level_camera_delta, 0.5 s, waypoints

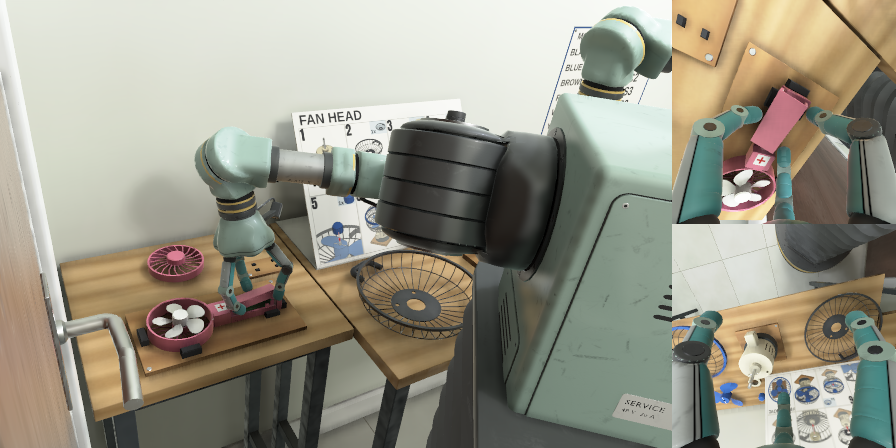R 400 357 760, 0 100 0, -98 0 22, 142, tips 0 -82 147, 71 41 147, -71 41 147. L -76 565 712, 20 98 -8, 98 -20 0, 58, tips 0 37 147, 32 -18 147, -32 -19 147. Base. Camera 608, 5 50 86, 99 -10 0

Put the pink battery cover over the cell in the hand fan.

R500500500 L498502502481503488501t500499500i500500500m500500501 B500500500
